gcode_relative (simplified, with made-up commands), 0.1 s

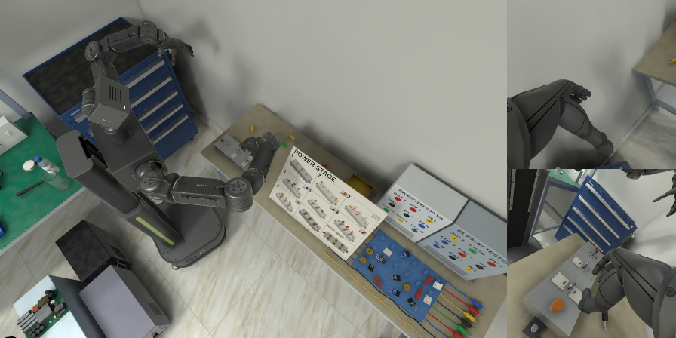R 475 -168 91, -7 8 -99, -33 94 10, 17, tips 14 18 91, 14 60 91, 6 37 61, -9 34 53, -18 33 48. L 448 331 312, 0 0 -100, -100 0 0, 81, tips 13 10 103, 18 -89 104, 3 -90 105, -11 -90 102, -24 -88 86. Base. Camera 179 -791 1211, 21 42 -88, 83 -55 -7

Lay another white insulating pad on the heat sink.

T1 G91 G1 X-13.9 Y0.4 Z0.2 A0.0 B0.0 C0.0 S17.5
T1 M100 (ring) -0.3 0.6 1.2
